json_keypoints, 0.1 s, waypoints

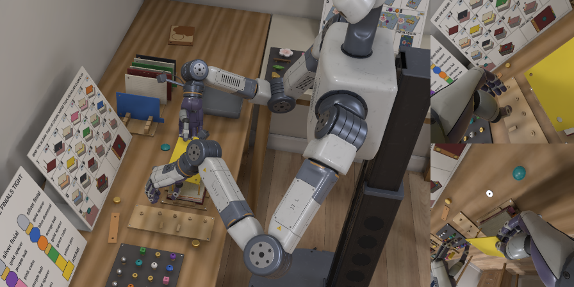R 486 -10 126, -19 97 -14, 11 -13 -99, 0, tips 15 41 123, 22 54 124, 4 54 124, -12 53 122, -27 52 109. L 498 201 96, 0 0 -100, -100 0 0, 31, tips 15 -24 125, 21 -70 126, 4 -70 126, -12 -70 122, -28 -72 110. Base. Camera 230 1342 1325, 9 -75 -66, -98 -17 6
{"right": {"points": [509.3, -126.5, 142.9, 485.4, -8.7, 135.6, 487.5, -11.2, 115.8], "thumb": [15.4, 41.1, 123.3], "index": [22.2, 53.9, 124.5], "middle": [3.9, 54.1, 124.3], "ring": [-12.3, 53.5, 122.1], "little": [-27.3, 52.3, 108.7]}, "left": {"points": [498.0, 201.3, 215.5, 472.4, 201.3, 95.5, 523.4, 201.3, 95.5], "thumb": [14.7, -23.9, 124.6], "index": [21.0, -70.0, 125.6], "middle": [4.2, -69.9, 125.8], "ring": [-12.4, -70.4, 121.6], "little": [-27.6, -72.4, 109.6]}, "base": [0.0, 0.0, 0.000]}

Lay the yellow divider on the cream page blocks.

{"right": {"points": [512.3, -126.3, 134.5, 485.1, -9.1, 129.1, 486.8, -11.4, 109.0], "thumb": [15.7, 59.0, 115.8], "index": [20.5, 42.1, 119.1], "middle": [4.2, 50.3, 122.5], "ring": [-12.7, 51.7, 121.3], "little": [-27.6, 52.1, 108.9]}, "left": {"points": [498.0, 201.1, 215.2, 472.4, 201.1, 95.3, 523.4, 201.1, 95.2], "thumb": [14.7, -23.7, 124.6], "index": [20.9, -69.4, 125.7], "middle": [4.2, -70.1, 124.9], "ring": [-12.4, -70.4, 121.7], "little": [-27.5, -72.2, 109.6]}}
